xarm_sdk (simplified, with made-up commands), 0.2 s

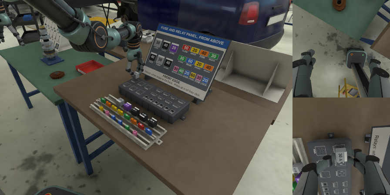R 612 -317 955, 5 -2 -100, 90 -44 5, 21, tips 0 -19 144, 12 19 146, -12 19 146. L 514 361 1084, 0 0 -100, 0 -100 0, 126, tips 0 75 145, 12 -74 147, -12 -74 147. Base. Camera -226 -625 1442, 78 23 -59, 29 -96 1
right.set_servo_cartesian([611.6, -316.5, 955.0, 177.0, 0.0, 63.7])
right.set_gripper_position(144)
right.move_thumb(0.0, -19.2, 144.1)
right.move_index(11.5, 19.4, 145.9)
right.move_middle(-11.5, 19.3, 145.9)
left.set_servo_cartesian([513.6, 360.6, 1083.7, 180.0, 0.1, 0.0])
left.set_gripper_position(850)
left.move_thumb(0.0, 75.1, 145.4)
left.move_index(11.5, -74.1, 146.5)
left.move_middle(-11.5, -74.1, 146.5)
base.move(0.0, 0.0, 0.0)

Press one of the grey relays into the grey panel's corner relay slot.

right.set_servo_cartesian([611.0, -315.7, 954.4, 177.0, 0.0, 63.7])
right.set_gripper_position(46)
right.move_thumb(0.0, 10.6, 128.6)
right.move_index(11.5, -4.1, 136.0)
right.move_middle(-11.5, -4.1, 136.0)
left.set_servo_cartesian([513.9, 360.6, 1083.5, 180.0, 0.1, 0.0])
base.move(-0.1, -0.1, 0.0)
